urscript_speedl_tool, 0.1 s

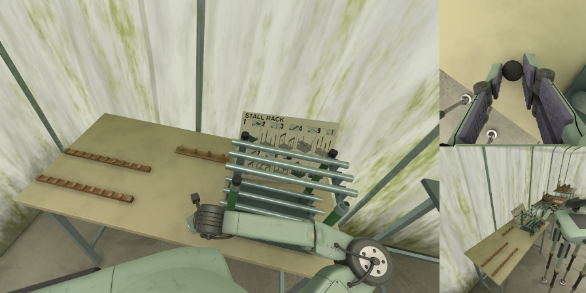R -23 726 356, -18 89 41, 91 0 41, 25. Base. Camera 781, 6 70 72, 100 -9 0

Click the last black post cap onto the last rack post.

speedl(in_tool([-0.016, 0.002, -0.229, 0.19, -0.17, 0.01]), a=5)
rq_move(254)
set_base([0.000, 0.000, 0.00])
